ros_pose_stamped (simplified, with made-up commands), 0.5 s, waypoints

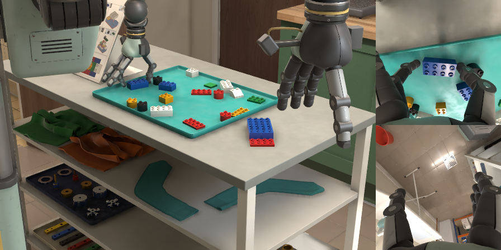R 383 -549 346, 0 0 -100, 0 100 0, 126, tips 0 -75 145, 23 74 147, 0 74 147, -23 74 147. L 346 576 25, -4 -1 -100, 98 21 -4, 70, tips 0 44 145, 23 -102 129, 0 -43 147, -23 -102 130. Base. Camera -42 -1297 702, 26 88 -40, 96 -29 -1
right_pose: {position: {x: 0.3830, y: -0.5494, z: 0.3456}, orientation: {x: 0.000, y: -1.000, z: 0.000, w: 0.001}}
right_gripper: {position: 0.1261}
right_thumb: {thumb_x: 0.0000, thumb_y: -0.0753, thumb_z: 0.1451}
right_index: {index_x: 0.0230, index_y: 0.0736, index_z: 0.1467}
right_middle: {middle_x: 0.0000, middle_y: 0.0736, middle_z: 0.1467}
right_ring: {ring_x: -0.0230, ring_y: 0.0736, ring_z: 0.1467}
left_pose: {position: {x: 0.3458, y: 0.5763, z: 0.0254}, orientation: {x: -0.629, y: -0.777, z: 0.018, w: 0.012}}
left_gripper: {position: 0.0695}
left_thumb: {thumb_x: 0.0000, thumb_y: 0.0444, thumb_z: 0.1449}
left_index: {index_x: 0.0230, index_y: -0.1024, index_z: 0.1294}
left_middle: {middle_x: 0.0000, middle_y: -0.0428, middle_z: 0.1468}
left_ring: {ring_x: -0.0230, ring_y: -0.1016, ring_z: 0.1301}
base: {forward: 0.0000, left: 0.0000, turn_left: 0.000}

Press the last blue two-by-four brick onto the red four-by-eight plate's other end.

right_pose: {position: {x: 0.3828, y: -0.5494, z: 0.3456}, orientation: {x: 0.000, y: -1.000, z: -0.001, w: 0.001}}
left_gripper: {position: 0.0447}
left_thumb: {thumb_x: 0.0000, thumb_y: 0.0329, thumb_z: 0.1440}
left_index: {index_x: 0.0230, index_y: -0.0994, index_z: 0.1324}
left_middle: {middle_x: 0.0000, middle_y: -0.0255, middle_z: 0.1450}
left_ring: {ring_x: -0.0230, ring_y: -0.0993, ring_z: 0.1314}
base: {forward: -0.0001, left: 0.0000, turn_left: 0.000}
